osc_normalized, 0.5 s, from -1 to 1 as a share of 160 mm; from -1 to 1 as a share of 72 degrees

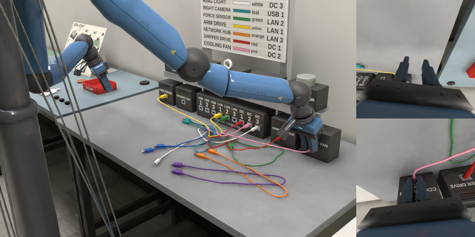R 610 -552 52, 41 0 -91, 0 100 0, 11. L 389 329 116, 34 -8 -94, 23 97 0, 34. Base. Camera -460 -1210 654, 58 72 -38, 77 -64 -5

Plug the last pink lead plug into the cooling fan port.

[-0.049, -0.004, 0.000, 0.000, 0.000, 0.000, 0.99, 0.000, 0.000, 0.000, 0.000, 0.000, 0.000, 0.27, 0.004, -0.001, 0.002]
